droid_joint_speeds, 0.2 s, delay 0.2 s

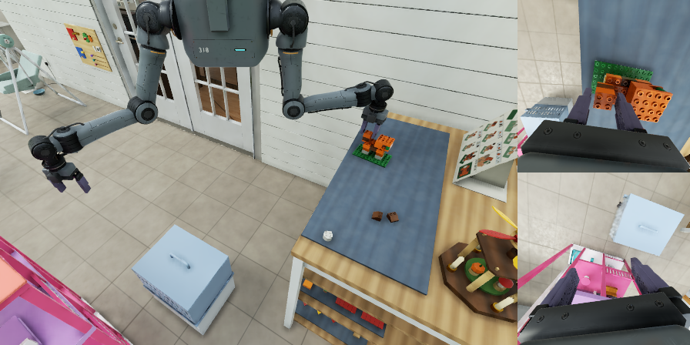R joints 16 15 41 74 1 -96 -44, 415 -602 947, 0 0 -100, 0 100 0, 94. L joints 0 -1 89 108 -1 -107 -123, 50 627 984, 0 0 -100, 57 82 0, 44. Torso joints 611. Base. Camera 1065 198 1698, -71 -6 -70, -6 100 -2

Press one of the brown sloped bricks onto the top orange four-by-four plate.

[0.00, 0.00, 0.00, -0.01, 0.00, 0.01, 0.00, 0.00, -0.08, 0.08, -0.31, 0.12, 0.25, -0.20, 0.27, 0.54, 0.002, 0.000, 0.000, 0.00]
